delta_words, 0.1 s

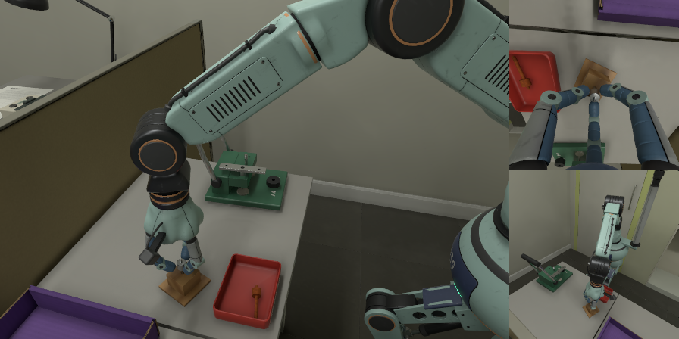R -131 491 415, -1 100 1, -75 -1 66, 21, tips 0 -17 147, 16 9 147, -17 10 146. Base. Camera 557, 0 57 82, 100 0 0

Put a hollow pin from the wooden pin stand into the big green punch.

R right 0 close 8t500505500i496498500m504498500 B500500500
